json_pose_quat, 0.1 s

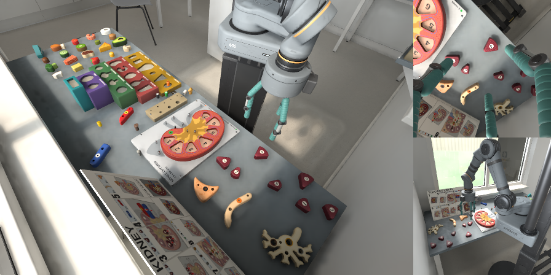R 388 181 186, -1 0 -100, -89 45 1, 104. Base. Camera 850 178 653, -56 -22 -80, -43 90 4
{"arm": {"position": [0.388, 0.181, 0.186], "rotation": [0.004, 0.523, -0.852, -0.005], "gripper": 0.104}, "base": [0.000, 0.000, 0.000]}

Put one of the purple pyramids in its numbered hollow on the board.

{"arm": {"position": [0.408, 0.218, 0.167], "rotation": [0.001, 0.383, -0.924, -0.002], "gripper": 0.064}}
